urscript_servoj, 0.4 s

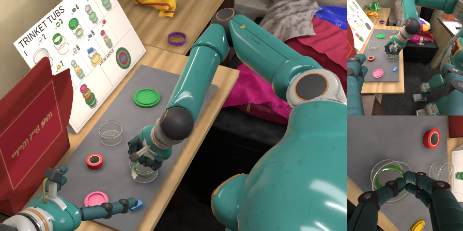R joints 81 66 -80 135 -133 91 -65, 429 -219 60, 47 -21 -86, 78 -36 51, 0, tips 0 -8 145, 12 7 147, -12 7 147. L joints 56 45 -5 111 -64 87 -120, 394 77 305, -18 -89 -43, -98 16 7, 126, tips 0 75 145, 12 -74 147, -12 -74 147. Torso joints 461. Base. Camera 80 581 1048, 22 -68 -70, -95 -32 1
servoj([1.4125, 1.1471, -1.3968, 2.3549, -2.3235, 1.5903, -1.1286]) # right
rq_move(255) # right
set_thumb([0.000, -0.008, 0.145]) # right
set_index([0.012, 0.007, 0.147]) # right
set_middle([-0.012, 0.007, 0.147]) # right
servoj([0.9790, 0.7916, -0.0946, 1.9353, -1.1188, 1.5110, -2.0983]) # left
rq_move(0) # left
set_thumb([0.000, 0.075, 0.145]) # left
set_index([0.012, -0.074, 0.147]) # left
set_middle([-0.012, -0.074, 0.147]) # left
set_torso([0.461])
set_base([0.000, 0.000, 0.0000])

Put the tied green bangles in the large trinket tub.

servoj([1.4139, 1.1481, -1.3955, 2.3557, -2.3212, 1.5906, -1.1294]) # right
rq_move(244) # right
set_thumb([0.000, -0.011, 0.145]) # right
set_index([0.012, 0.010, 0.147]) # right
set_middle([-0.012, 0.010, 0.147]) # right
set_base([0.000, 0.000, 0.0001])
